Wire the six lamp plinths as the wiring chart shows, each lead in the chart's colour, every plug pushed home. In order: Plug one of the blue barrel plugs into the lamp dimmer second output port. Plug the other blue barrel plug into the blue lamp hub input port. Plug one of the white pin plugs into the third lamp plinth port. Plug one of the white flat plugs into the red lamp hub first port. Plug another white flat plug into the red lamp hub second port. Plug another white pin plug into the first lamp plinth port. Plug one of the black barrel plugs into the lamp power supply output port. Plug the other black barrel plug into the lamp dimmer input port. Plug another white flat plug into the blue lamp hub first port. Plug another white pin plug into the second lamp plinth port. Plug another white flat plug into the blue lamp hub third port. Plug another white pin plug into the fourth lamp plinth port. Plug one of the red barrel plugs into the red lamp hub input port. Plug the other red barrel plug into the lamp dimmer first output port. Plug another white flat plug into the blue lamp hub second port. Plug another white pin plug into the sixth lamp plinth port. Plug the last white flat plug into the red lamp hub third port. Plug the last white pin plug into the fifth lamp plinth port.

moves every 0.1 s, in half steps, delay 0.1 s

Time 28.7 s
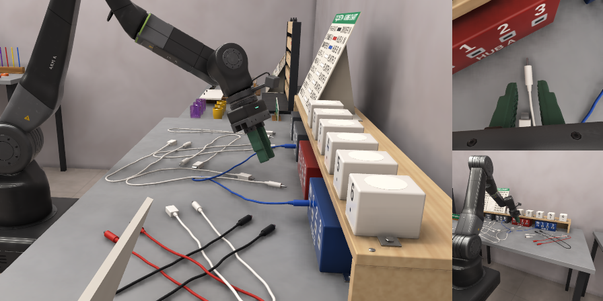C516 R523576487540589478453499412022e423474504

R513536491
R517548489500502500500
R517548491
R510540495
R502528496
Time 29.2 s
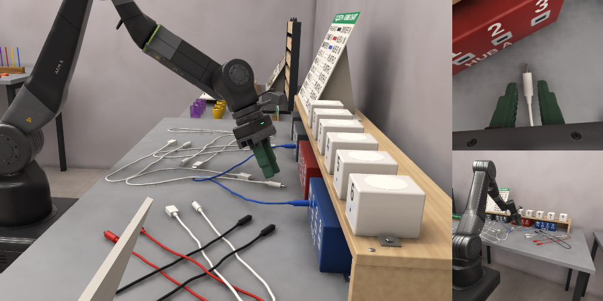C516 R528587485539589478452499412022e432479504

R498514498
hold
hold
R498498500502500500485
hold
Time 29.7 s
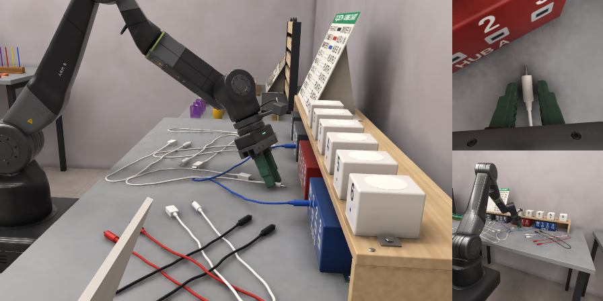C516 R528590484540589478452500412022e433480504

hold
hold
hold
R498498500
R498494500
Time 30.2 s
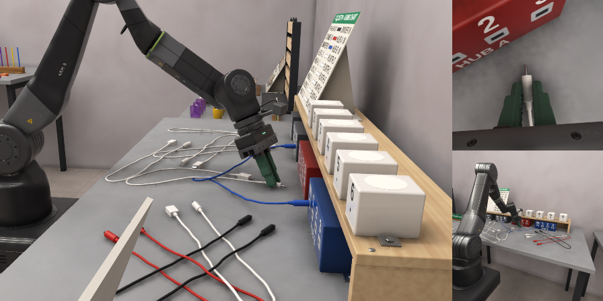C516 R528590484540589479452500412011e433480504

R496480502
R494464504
R494458504
R494462504
R496478502
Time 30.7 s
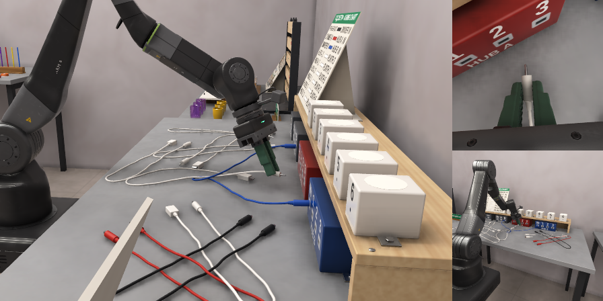C516 R527581485540589479452500412011e428477504

hold
hold
hold
R501484490500492500500
R505464478500482500500
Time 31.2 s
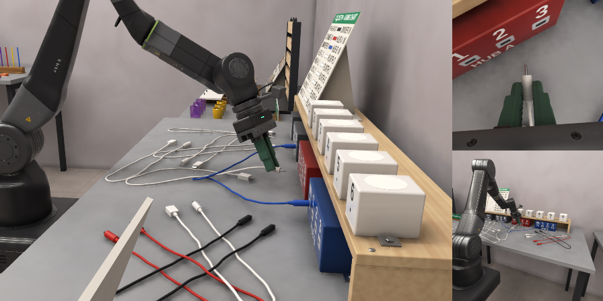C516 R527579485540589479455500411011e427476503

R510442462500472500500
R516426453500462500500
R523422449500460500500
R528430453500464500500
R534456470500476500500
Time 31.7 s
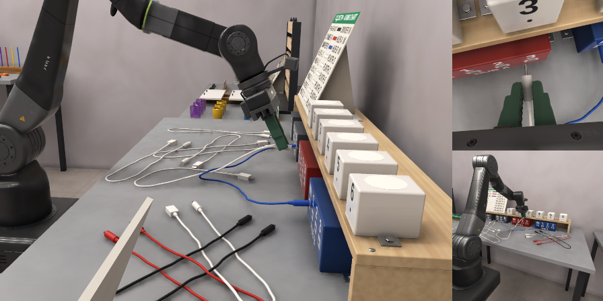C516 R533560472545589495488500401011e423474496

R533482484500488500500
R520496495
hold
hold
hold
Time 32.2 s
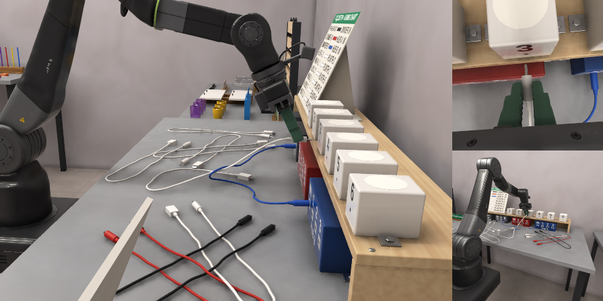C516 R537559470545589496491500400011e426476494

R506500498498498500500
R514500497
R518500497500500500500
R516498497
R516498499
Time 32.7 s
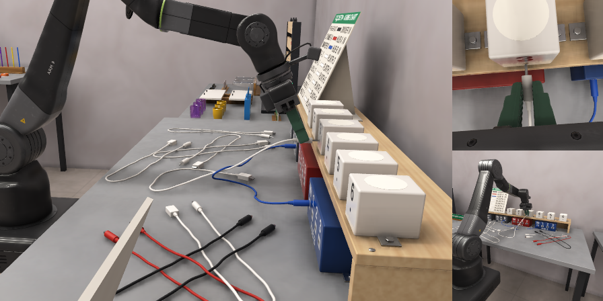C516 R541559470544590496491500400011e429478494

R518498499
R522498499
R520498499
R518498499
hold
